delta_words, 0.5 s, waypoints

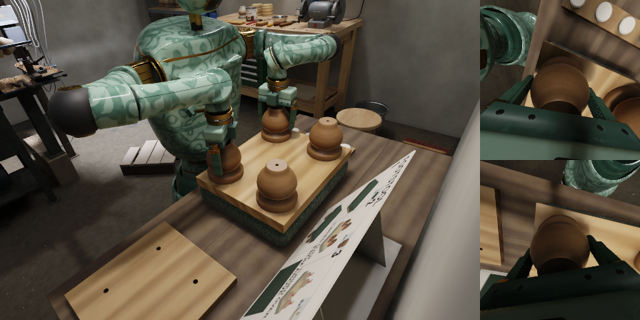R -75 442 625, 0 100 0, 25 0 97, 97. L 91 442 823, -2 100 1, 86 2 -52, 98. Base. Camera 568, -4 58 81, 100 7 0

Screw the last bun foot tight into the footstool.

R right 0 cw 21 close 10 L left 1 cw 21 close 12 B500500500
